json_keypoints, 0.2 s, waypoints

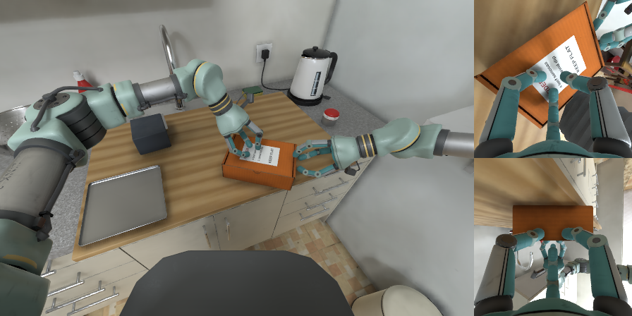R 492 -192 98, 20 82 -54, -78 47 42, 34, tips 0 -25 147, 22 13 147, -22 12 147. L 529 -43 114, -10 -51 -86, -23 -83 52, 27, tips 0 22 146, 19 -10 146, -19 -10 146. Base. Head 0 47. Camera 106 -1 523, 68 0 -73, 0 -100 0
{"right": {"points": [467.3, -290.5, 162.6, 512.8, -205.1, 86.7, 470.9, -179.8, 109.2], "thumb": [0.0, -24.9, 146.7], "index": [21.8, 12.6, 146.9], "middle": [-21.6, 12.1, 147.0]}, "left": {"points": [540.1, 18.4, 216.2, 523.4, -61.9, 125.6, 534.0, -23.2, 101.4], "thumb": [0.0, 22.0, 146.4], "index": [18.9, -9.7, 146.4], "middle": [-18.7, -9.7, 146.2]}, "base": [0.0, 0.0, 0.000], "head": [0.000, 0.819]}

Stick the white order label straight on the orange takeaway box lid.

{"right": {"points": [467.9, -290.6, 161.9, 513.5, -205.2, 85.9, 471.4, -179.8, 108.6], "index": [22.2, 13.1, 147.1], "middle": [-21.8, 12.1, 146.9]}, "left": {"points": [540.0, 16.1, 221.8, 522.6, -64.8, 131.6, 533.7, -24.6, 106.6], "thumb": [0.0, 22.1, 146.4], "index": [19.1, -11.6, 146.6], "middle": [-19.3, -11.1, 146.9]}, "base": [0.0, 0.1, 0.000], "head": [-0.003, 0.818]}
